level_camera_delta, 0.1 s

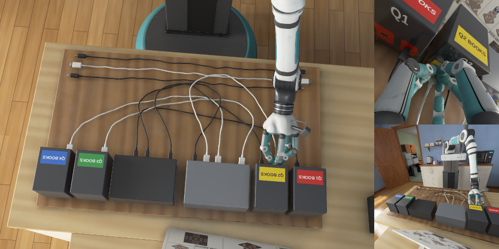R 276 1343 330, -7 54 -84, -93 27 25, 10, tips 0 -12 143, 10 -4 142, 5 8 142, -5 17 144, -15 -10 144. Base. Camera 1412, 0 95 31, 100 0 0

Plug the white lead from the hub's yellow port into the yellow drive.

R499499498500500500490t500506497i491504494m495492494r505483491l514511491
